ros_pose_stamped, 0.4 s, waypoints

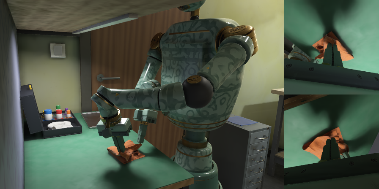R 346 49 55, 33 21 -92, 4 97 24, 1. L 444 78 51, -33 -10 -94, 65 -75 -15, 2. Base. Camera 764 761 404, -50 -85 -19, -86 50 3
right_pose: {position: {x: 0.3461, y: 0.0493, z: 0.0551}, orientation: {x: 0.041, y: 0.979, z: 0.117, w: 0.164}}
right_gripper: {position: 0.0008}
left_pose: {position: {x: 0.4440, y: 0.0781, z: 0.0511}, orientation: {x: -0.919, y: -0.355, z: 0.172, w: 0.013}}
left_gripper: {position: 0.0017}
base: {forward: 0.0000, left: 0.0000, turn_left: 0.000}

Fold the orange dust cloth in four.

right_pose: {position: {x: 0.3451, y: 0.0753, z: 0.0391}, orientation: {x: 0.092, y: 0.972, z: 0.091, w: 0.196}}
right_gripper: {position: 0.0000}
left_pose: {position: {x: 0.4518, y: 0.0875, z: 0.0331}, orientation: {x: -0.949, y: -0.267, z: 0.168, w: 0.027}}
left_gripper: {position: 0.0000}
base: {forward: 0.0002, left: -0.0001, turn_left: 0.001}
